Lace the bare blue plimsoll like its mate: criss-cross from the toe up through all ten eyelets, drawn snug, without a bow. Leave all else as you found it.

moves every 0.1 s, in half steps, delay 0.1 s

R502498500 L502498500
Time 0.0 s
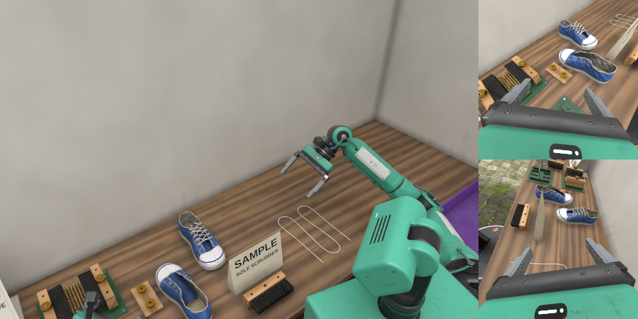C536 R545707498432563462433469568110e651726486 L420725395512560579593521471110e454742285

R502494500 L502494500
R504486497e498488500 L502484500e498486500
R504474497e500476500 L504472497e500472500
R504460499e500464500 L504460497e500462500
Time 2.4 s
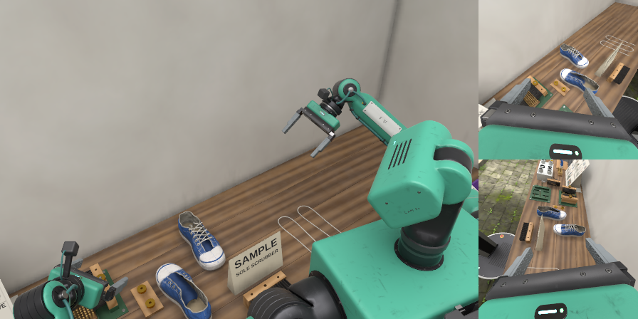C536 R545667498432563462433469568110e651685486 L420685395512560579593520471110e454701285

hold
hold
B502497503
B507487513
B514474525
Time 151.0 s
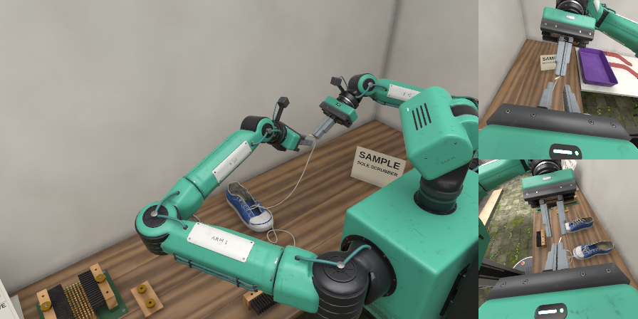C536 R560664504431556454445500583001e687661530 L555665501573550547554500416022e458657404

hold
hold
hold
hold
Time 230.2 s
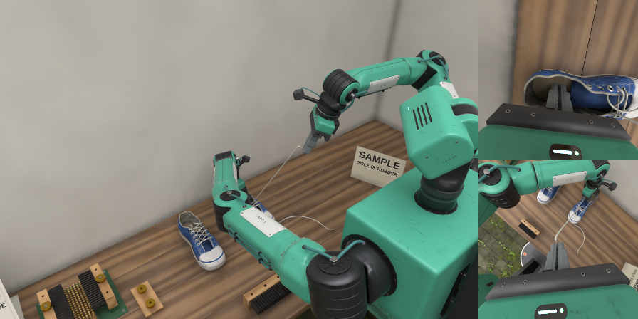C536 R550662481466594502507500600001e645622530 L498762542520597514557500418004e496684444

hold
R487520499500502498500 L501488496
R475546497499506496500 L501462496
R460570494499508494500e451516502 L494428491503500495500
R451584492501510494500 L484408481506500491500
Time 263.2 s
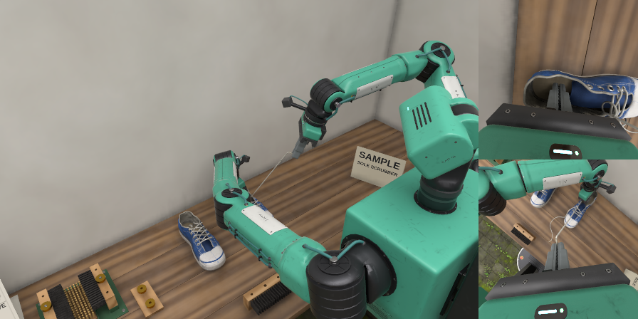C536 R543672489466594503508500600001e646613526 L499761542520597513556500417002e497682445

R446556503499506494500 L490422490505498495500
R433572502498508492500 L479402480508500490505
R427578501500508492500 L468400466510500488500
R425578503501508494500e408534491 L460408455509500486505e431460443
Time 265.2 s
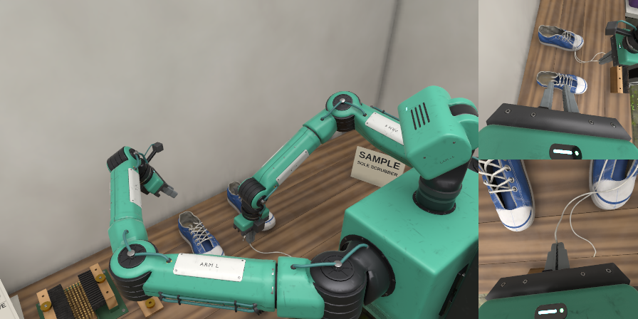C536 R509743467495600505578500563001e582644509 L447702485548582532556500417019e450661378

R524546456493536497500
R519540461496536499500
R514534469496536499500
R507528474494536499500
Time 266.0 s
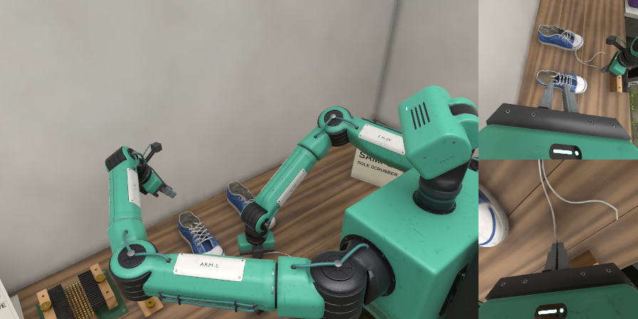C536 R512758455500600498599500511001e577654505 L446702485548582532556500417019e450661378

R489516488494534499500
R488520484494532501500
R494524479496520501500
R497524478
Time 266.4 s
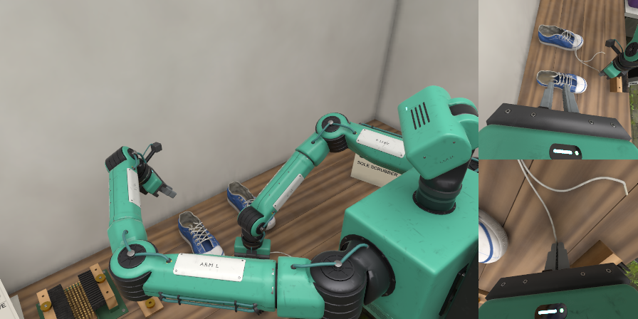C536 R509762452499600493599500486001e575659503 L446702485548582532556500417019e450661378

R501516485
R501504496500500500514
hold
hold
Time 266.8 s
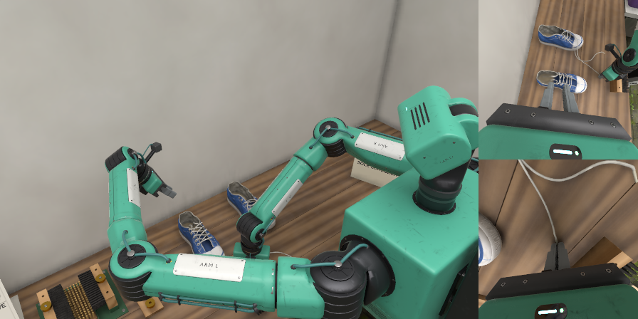C536 R509765450499600493599500485013e574662501 L446702485548582532556500417019e450661378

hold
hold
hold
hold
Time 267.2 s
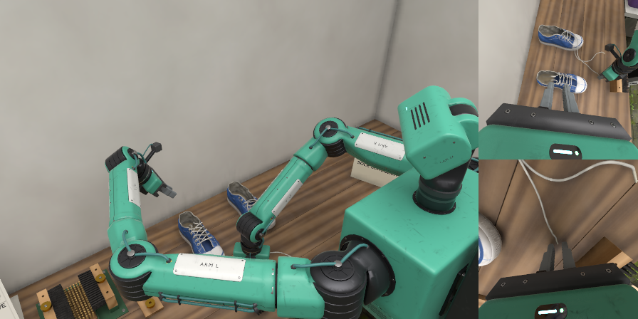C536 R509765450499600493599499485015e574662501 L446702485548582532556500417019e450661378

hold
hold
hold
hold
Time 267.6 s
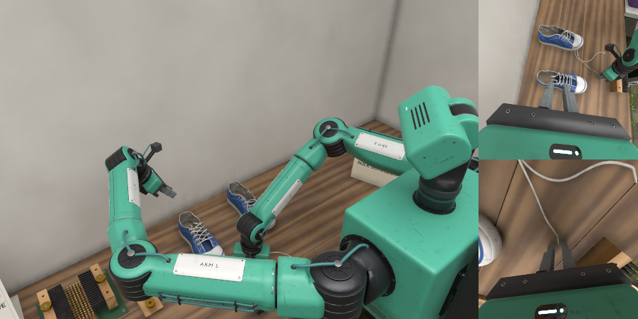C536 R509765450499600493599500485015e574662501 L446702485548582532556500417019e450661378

hold
hold
hold
hold
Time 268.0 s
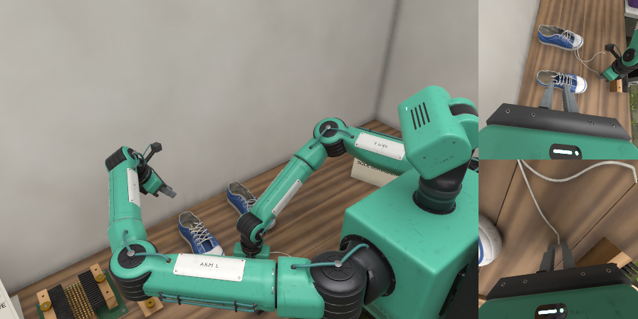C536 R509765450499600493599500485015e574662501 L446702485548582532556500417019e450661378

hold
hold
hold
hold
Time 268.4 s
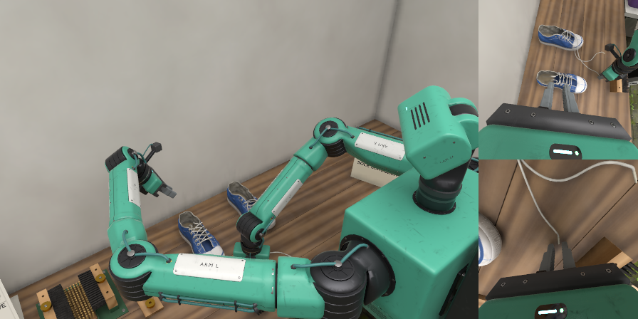C536 R509765450499600493599500485015e574662501 L446702485548582532556500417019e450661378

hold
R504474499500500502503 L523504495496492501504
R506448501500498502507 L547512492491482504510
R516430517505490503500e516446517 L565518489485476505500
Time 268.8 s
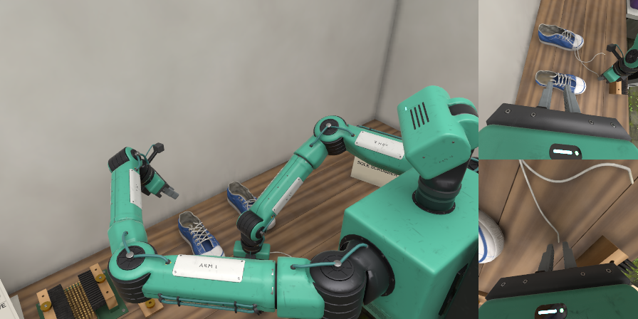C536 R509762450499600493599500485022e574661502 L449703484546583532560498420029e450661377

R530428535507480505500e528434527 L575522486483472506506
R538444547509472506500e540446537 L579524488483472508500
R544464552510468508500e545458538 L579524488481472508505
R546472556512468510500e546460535 L579524488481470506500
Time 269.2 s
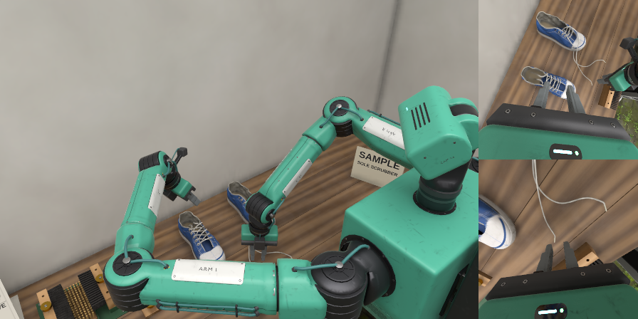C536 R515749458495600498600505502022e580648508 L465708481535589530575493434040e449659371

R547472558512466510500 L579524486481470506506
R544472554512466508500 L578524484481470506500
R544474554512468508503 L579524486481470506506
R544474554512468510500 L579524486483472506500
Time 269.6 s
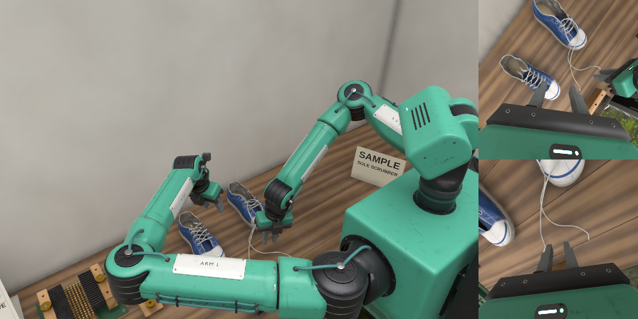C536 R525743470488599505595511528024e591638516 L482714478524594524588489454052e449656373

R544472556512466510500 L581524485481470508505
R546472554512466508500e565466527 L580524483481470508500e509484551
R546472554512468508500e566468525 L579522486483470506506
R544472554512468510500e573472526 L580524483481470506500
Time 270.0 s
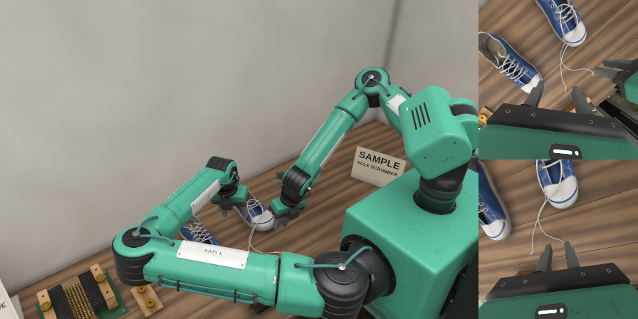C536 R534737482479597509584513552025e605631522 L499720475514598515597490477063e451654381

R544474554512468510500 L580528483481472506504
R544472554512466510500e592498532 L585538484483472506500
R546472554512466508503e601514534 L585550484485472507500
R546472554512468508500e607522531 L579562486487476507500
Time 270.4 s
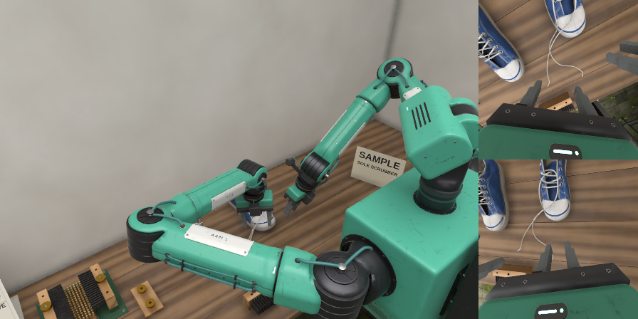C536 R544731494469594511567513573025e623627528 L517727471507600504600493499067e454653396

R544472552512468510500e607520523 L571570487489482504500
R544472552512468510500e610524516 L565578487490486502500
R544472552512468508500e613526511 L563582487492488502500
R544472552512466508500e609532504 L561582487492488502500
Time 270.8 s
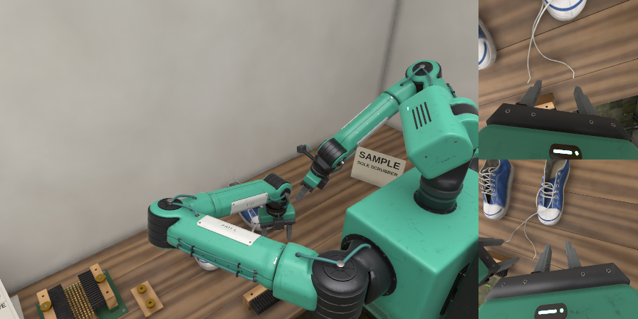C536 R553725506460591510546510588028e648631533 L532744468504600496599497513067e461660411

R543472550512466510500e603524495 L557576488495488503500
R545472550512466510500e600520487 L545562491496492503500
R543472548512468508500e597528486 L531542493496494501500
R538476543511472506500 L515520495
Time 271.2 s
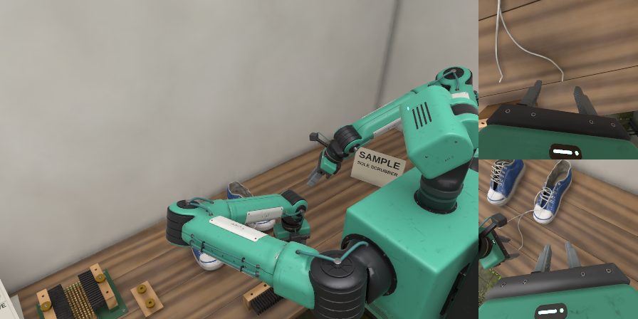C536 R563719517451587506521505598028e672636532 L543759466502600492598500520067e468671421

R529480533509476506500 L505506497
R513488516
R505494503502496502500
R500498498
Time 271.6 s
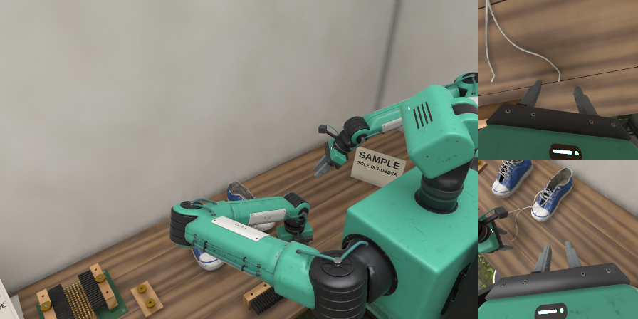C536 R568716523447585504508500600028e685640529 L545761466502600491598500521067e470673423

hold
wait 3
R497498496 L497498496
R495498495 L495500497
hold
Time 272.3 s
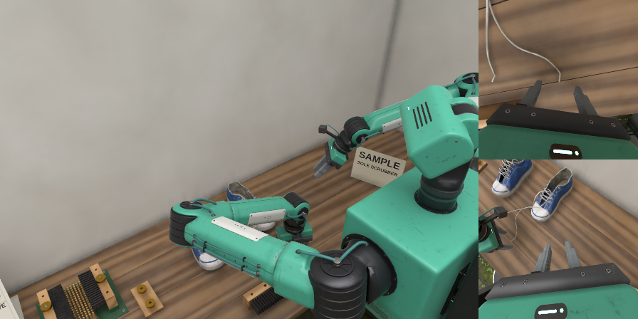C536 R568716524447585504507500600028e685640529 L544761466502600491598500521067e470673422

hold
hold
L502504498500500500475
L502510498500500500460
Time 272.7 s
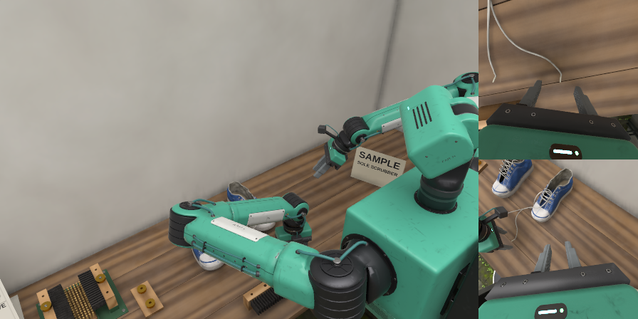C536 R568716523447585504507500600028e685640529 L544761466502600491598500521067e470673422

L502514498500500500460
L502516498500500500478
L501518496
L501518496
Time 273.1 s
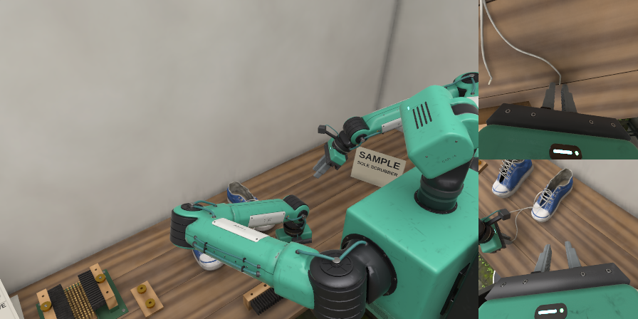C536 R568716523447585504507500600028e685640529 L544764466502600491598500521013e470675423

L500510498
L500504498
L500504498502500500487
hold
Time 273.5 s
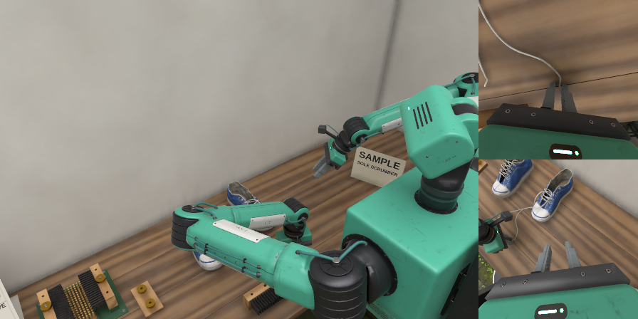C536 R568716523447585504507500600028e685640529 L545766466502600491598500521013e471677423

L500504498500500500500
hold
hold
L500480498
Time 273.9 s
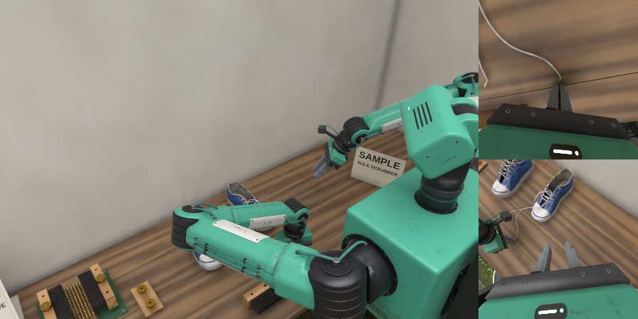C536 R568716523447585504507500600028e685640529 L545766466502600492598500521002e471677422

L500454500500502502500
L502424508506512507500
L503406516508522511500
L503396522509526514500
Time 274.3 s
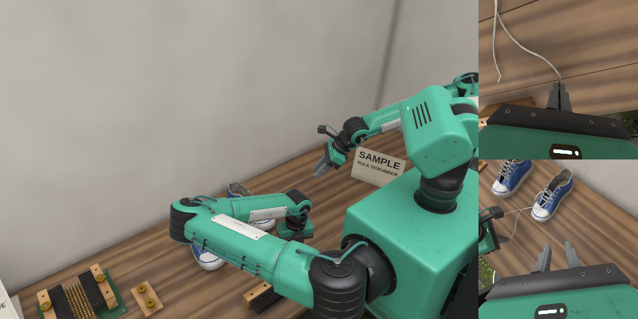C536 R567716523447585504507500600028e685640529 L545754467498600495599502515002e470671423

L501400524510528516500e514424526
L501400524512530516500e516418519
R500496498500498500500 L501400524512530516500
R499474496499492504500e509494496 L503402526512530516500
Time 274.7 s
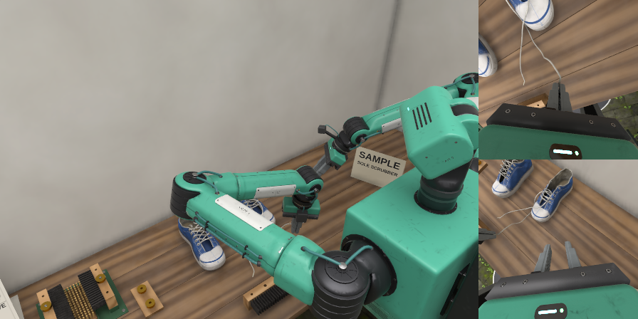C536 R568716523447585504507500600028e685640529 L545733473487599504599514494002e473654428

R501450496498486509500 L504404528512530516500
R504432497497478515500 L504410528512528516500
R503422495495474517500 L505414532512528516500
R503416495494472520500 L503416536512530516500
